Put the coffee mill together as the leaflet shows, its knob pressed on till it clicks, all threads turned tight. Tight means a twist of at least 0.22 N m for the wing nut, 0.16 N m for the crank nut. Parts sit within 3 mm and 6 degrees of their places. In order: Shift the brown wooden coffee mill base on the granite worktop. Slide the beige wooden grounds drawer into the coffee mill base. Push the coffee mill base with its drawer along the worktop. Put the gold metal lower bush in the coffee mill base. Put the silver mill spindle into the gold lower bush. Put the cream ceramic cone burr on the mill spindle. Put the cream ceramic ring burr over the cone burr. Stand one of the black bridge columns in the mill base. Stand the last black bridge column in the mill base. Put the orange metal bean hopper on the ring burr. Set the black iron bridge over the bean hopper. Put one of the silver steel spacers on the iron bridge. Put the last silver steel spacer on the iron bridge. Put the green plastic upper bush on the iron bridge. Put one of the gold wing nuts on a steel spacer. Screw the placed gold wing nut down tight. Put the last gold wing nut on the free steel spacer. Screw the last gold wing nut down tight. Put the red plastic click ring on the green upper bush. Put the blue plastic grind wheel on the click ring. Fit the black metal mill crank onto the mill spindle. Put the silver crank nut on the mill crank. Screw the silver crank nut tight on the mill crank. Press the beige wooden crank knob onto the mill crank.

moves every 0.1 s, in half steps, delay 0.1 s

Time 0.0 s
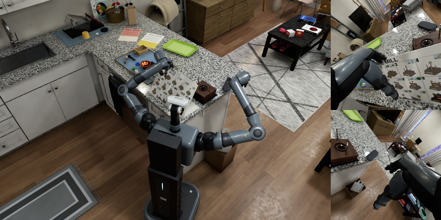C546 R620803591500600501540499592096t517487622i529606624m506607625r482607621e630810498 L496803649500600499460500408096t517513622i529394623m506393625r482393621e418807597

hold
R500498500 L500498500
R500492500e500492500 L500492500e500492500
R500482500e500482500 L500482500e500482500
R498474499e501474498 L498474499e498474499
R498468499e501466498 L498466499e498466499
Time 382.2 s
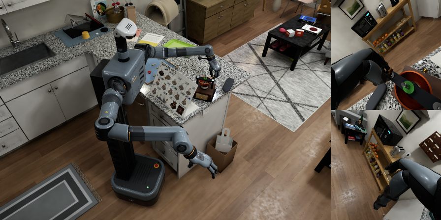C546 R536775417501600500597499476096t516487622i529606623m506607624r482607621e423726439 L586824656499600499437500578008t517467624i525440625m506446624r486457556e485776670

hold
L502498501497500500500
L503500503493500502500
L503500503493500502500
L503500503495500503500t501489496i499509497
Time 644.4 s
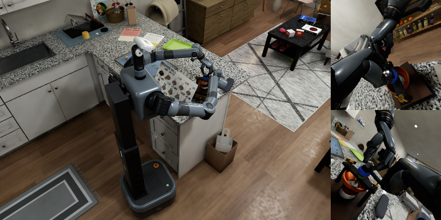C546 R589821651504582557505443582000t517537623i524548623m506556625r486543556e553785522 L571820660499600500404499528022t518473623i525436624m506434624r487459558e462782667

L503500500501396498500
L503502503500394500500
L502504501502392501500t499501501i500503501m500503501r500501509
L503502500502392501500t498502501m500504501
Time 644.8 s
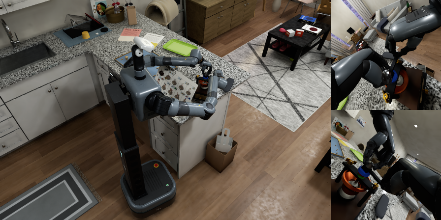C546 R589821651504582557505443582000t517537623i524548623m506556625r486543556e553785522 L571820659500600498413499450020t518471623i525436624m506434624r487459558e461789664

L503500500503410503500t499500500i500501500m500499500
L500502500503450503500t500492498i500503498m500503498r500499501
L497502500503502503500t501485495i500506497m500507496r500500497
L496502502502558501500t501482494i499508497m500509496
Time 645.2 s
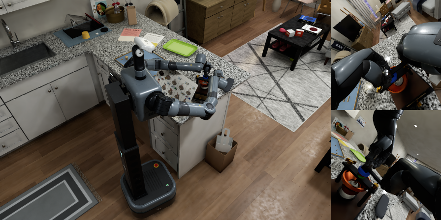C546 R589821651503582557505442582000t517537623i524548623m506557625r486543556e553785522 L572820659500600499448499415017t517470623i525438624m506434624r487460566e472793657

L497500503500592500500t501485496r500500497
L499500504500606500500m500509497r500500497e443474542
L500500503500608500500r500500497
L500500503500608500500t500485495r500500497
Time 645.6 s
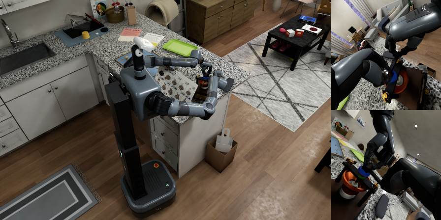C546 R589821651504582557505443582000t517537623i524548623m506556625r486543556e553785522 L571820659499600500406499467015t518468623i525439624m506435624r487460562e462790664

L503500503498608499500
L503500503498606499500r500499497
L504498501498604499500
L506498499497606500500
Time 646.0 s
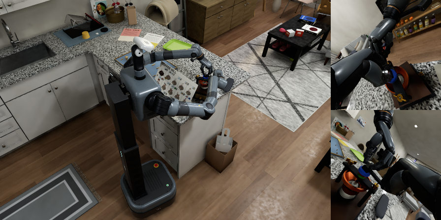C546 R589821651504582557505443582000t517537623i524548623m506556625r486543556e553784522 L571820660499600500410499544014t518469623i525440623m506436624r487459558e462783667

L507498498497606500500t500489497i500503499m500505498
L508498496498596499500t500497500i500501500m500501500r500500501
L508500496498586499500t499500500i500499500m500499500
L506500492497564500500t498500499i500498500m500498500
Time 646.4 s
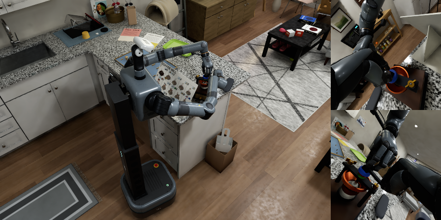C546 R589821651504582557504443582000t516537623i524548623m506556625r486543556e553784523 L571820661500600500464500593016t520471624i525440624m506436624r487459558e480776660

L503498493499530502500t498500499i500498500m500497500
Rt502509497i500498499 L504498495500510500500m500498500
Rt501510497i500497499m500487493 Lt499496499
L501498496t499495499
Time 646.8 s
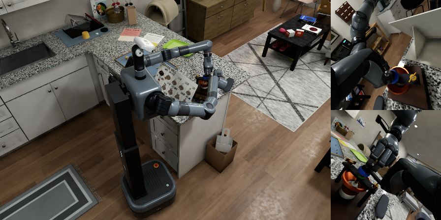C546 R589821651504582557504443582000t517536623i524548623m506556625r486543556e553784523 L572820660500600499484501599023t518475623i525438624m506433624r487459559e490770653

L503498497500482500500
Rt502510497 L501500498502450501500t499494499
L500498497500428500500
L498498499500412500500t500493499
